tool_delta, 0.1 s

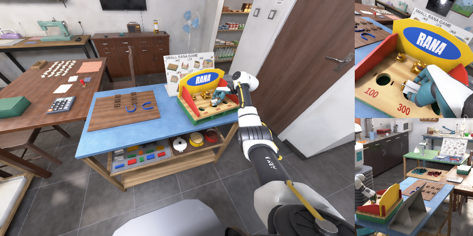R 258 478 616, -28 96 -9, -42 -4 91, 7, tips 15 30 124, 16 59 125, 7 45 62, -10 43 56, -22 42 51. Base. Head -17 41. Camera 1375, 2 72 70, 100 -2 0

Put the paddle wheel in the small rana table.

R500500501500500500521t499485500i499518500m500499504r500499503l500499503 B500500500
